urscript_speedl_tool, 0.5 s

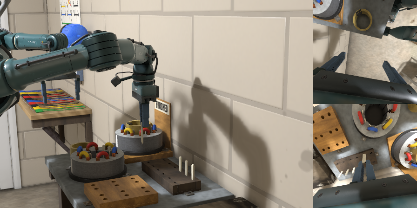R -43 345 1410, 0 100 0, -30 0 95, 9. L -357 320 1705, 1 100 1, -92 2 -40, 110. Base. Camera 1367, 0 20 98, 100 2 0

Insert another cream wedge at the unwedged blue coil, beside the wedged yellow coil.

speedl(in_tool([0.197, 0.088, 0.006, 0.00, -0.01, 0.17]), a=5) # right
rq_move(255) # right
speedl(in_tool([0.000, 0.000, 0.000, 0.00, 0.00, 0.00]), a=5) # left
rq_move(0) # left
set_base([0.000, 0.000, 0.000])
